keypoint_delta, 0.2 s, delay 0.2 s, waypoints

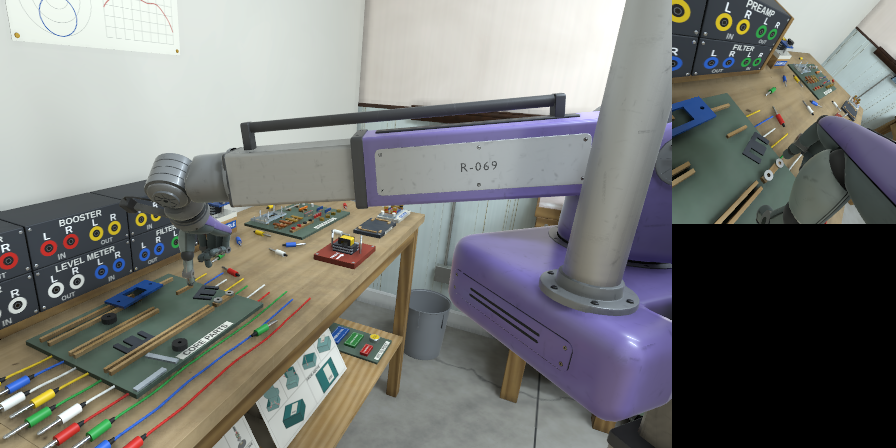R -241 360 756, -2 100 1, 15 -1 99, 36, tips 15 10 122, 15 85 123, 6 36 86, -9 31 78, -18 32 70. Base. Camera 466, 2 32 95, 100 -5 0

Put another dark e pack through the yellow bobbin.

R434509419489500497522501496i500500500m500500500r500500499l500500500 B500500500
